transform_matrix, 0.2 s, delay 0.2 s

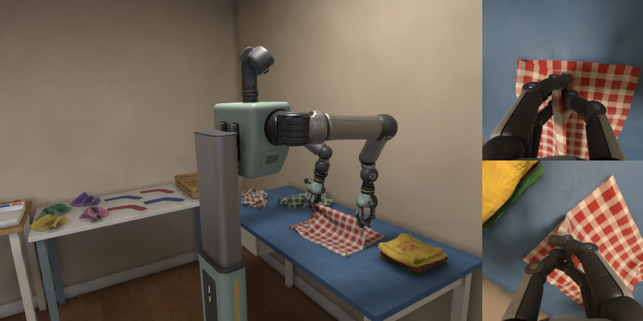R 556 -165 945, -7 0 -100, -81 59 5, 0, tips 0 7 141, 23 -11 141, 0 18 152, -23 -10 141. L 538 158 942, -14 18 -97, 99 -2 -14, 0, tips 0 -1 141, 23 6 141, 0 -15 149, -23 5 142. Base. Camera -630 -1044 1559, 51 84 -21, 85 -53 -5
right matrix: -0.587 -0.807 -0.067 0.556 -0.809 0.588 0.000 -0.165 0.040 0.054 -0.998 0.945; gripper: 0.000; thumb: 0.000 0.007 0.141; index: 0.023 -0.011 0.141; middle: 0.000 0.018 0.152; ring: -0.023 -0.010 0.141
left matrix: 0.043 0.990 -0.136 0.538 0.984 -0.019 0.179 0.158 0.174 -0.142 -0.974 0.942; gripper: 0.000; thumb: 0.000 -0.001 0.141; index: 0.023 0.006 0.141; middle: 0.000 -0.015 0.149; ring: -0.023 0.005 0.142
base: 0.000 0.000 0.000

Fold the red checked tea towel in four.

right matrix: -0.587 -0.807 -0.067 0.556 -0.809 0.588 0.000 -0.165 0.040 0.054 -0.998 0.946; thumb: 0.000 0.019 0.132; middle: 0.000 -0.013 0.139
left matrix: 0.044 0.990 -0.136 0.538 0.984 -0.019 0.178 0.158 0.174 -0.142 -0.975 0.942; thumb: 0.000 -0.014 0.132; index: 0.023 0.007 0.141; middle: 0.000 0.007 0.140; ring: -0.023 0.006 0.141
